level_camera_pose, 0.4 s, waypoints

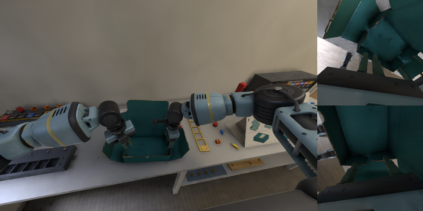R 56 525 337, -9 100 -1, -16 0 99, 73. L -146 460 269, 11 99 2, 86 -11 51, 14. Base. Camera 1389, 0 64 77, 100 0 0
R514631334491600499484500599073 L463615317511599502586489551014 B500500500

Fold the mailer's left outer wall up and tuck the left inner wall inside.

R514634334492600497483501599074 L441615320521598503593479531014
